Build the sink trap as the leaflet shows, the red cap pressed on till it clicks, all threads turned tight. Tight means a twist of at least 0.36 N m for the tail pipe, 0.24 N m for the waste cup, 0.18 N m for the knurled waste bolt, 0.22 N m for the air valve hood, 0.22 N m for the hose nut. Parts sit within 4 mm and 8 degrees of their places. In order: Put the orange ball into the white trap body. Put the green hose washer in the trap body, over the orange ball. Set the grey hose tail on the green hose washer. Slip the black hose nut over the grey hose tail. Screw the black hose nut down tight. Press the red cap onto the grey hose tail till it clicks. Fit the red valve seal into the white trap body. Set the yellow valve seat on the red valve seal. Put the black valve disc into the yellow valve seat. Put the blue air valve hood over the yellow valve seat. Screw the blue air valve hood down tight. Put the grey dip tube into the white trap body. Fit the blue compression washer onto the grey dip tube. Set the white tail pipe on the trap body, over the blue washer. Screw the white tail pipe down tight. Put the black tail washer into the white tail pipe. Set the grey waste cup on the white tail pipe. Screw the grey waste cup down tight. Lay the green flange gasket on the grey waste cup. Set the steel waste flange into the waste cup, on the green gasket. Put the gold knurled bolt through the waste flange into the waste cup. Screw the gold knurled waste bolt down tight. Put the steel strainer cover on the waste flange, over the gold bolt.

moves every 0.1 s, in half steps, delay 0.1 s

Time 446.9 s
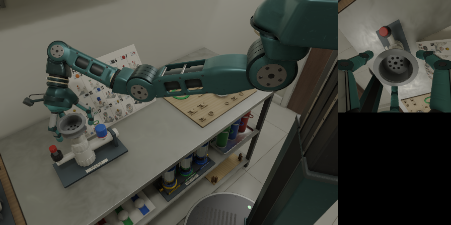C542 R412641390500600497527503596109t500438652i555532652m446531652e479600393

R503442505507508498500t500506500i494496500m506496500
R509442530504510499500t500511500i489494500m511494500
R519464563500516500500t500511500i489494500m511494500
R527478589500526500500i489494500m511494500
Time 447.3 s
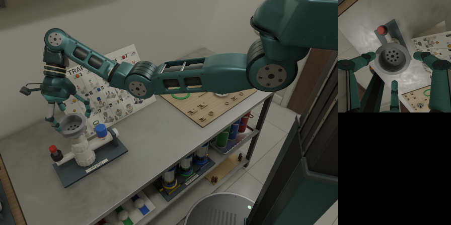C542 R413632395500600500533500594092t500445652i547527652m453527652e478598393

R532484599500532500500t500504501i489494495m510494495
R534490598500536500500t500505500i490494491m510494490
R534494592501536498500t500510495i490494486m510494486
R535500584501536498500t500512490i490494489m510494489
